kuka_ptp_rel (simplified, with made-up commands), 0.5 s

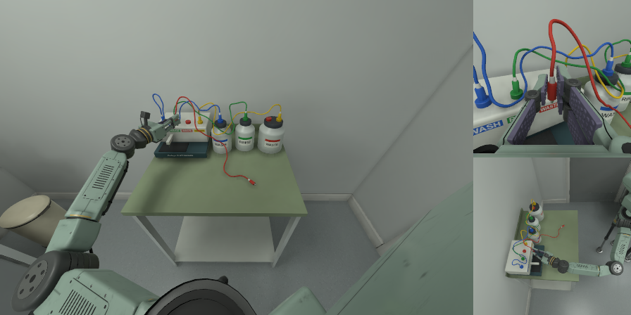R joints -48 74 74 84 48 29 56, 937 -124 213, 55 -83 -3, -83 -55 2, 12. Torso joints 619. Base. Head -30 41. Camera 229 -42 556, 65 -38 -66, -50 -87 0

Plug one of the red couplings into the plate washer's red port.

PTP_REL {A1 8.22, A2 20.80, A3 23.26, A4 0.71, A5 -2.31, A6 -35.61, A7 -18.87}
GRIP(0.7)
